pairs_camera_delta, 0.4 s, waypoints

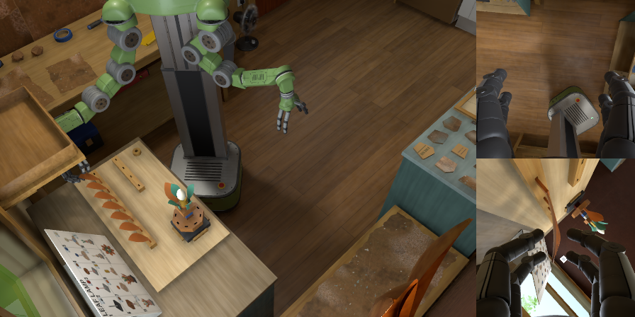R -659 69 1756, 81 59 -5, 55 -78 -29, 30, tips 18 -23 146, 18 23 146, -18 23 147, -18 -23 147. L 250 -176 1895, 24 66 71, -70 63 -35, 126, tips 18 74 147, 18 -74 147, -18 -74 147, -18 74 147. Base. Camera 1540, -6 -60 -80

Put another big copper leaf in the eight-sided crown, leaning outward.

R: position x=+5 y=+5 z=+0 rotation rx=+0.5 ry=-1.9 rz=-0.1 grip=+1 thumb thumb_x=+0 thumb_y=+0 thumb_z=+0 index index_x=+0 index_y=+1 index_z=+0 middle middle_x=+0 middle_y=+0 middle_z=+0 ring ring_x=+0 ring_y=+0 ring_z=+0 | L: position x=+1 y=+0 z=+0 rotation rx=-0.1 ry=+0.0 rz=+0.0 | base forward=+0 left=+0 turn_left=+0.0
